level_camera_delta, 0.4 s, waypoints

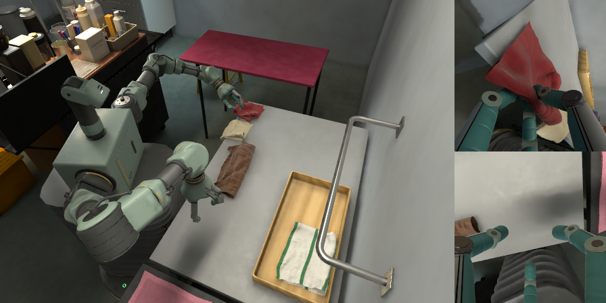R -121 810 518, 0 100 0, -93 0 -36, 69, tips 0 -43 146, 37 21 146, -37 21 147. L 27 972 1222, 66 49 -56, 47 -86 -21, 1, tips 0 11 146, 7 -4 145, -5 -4 145. Base. Camera 1769, -3 73 68, 100 4 0

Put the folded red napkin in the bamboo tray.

R500500500500500500501t500500500i500500500m500500500 L548382504512473543499t500488494i488508492m512509491 B500500500
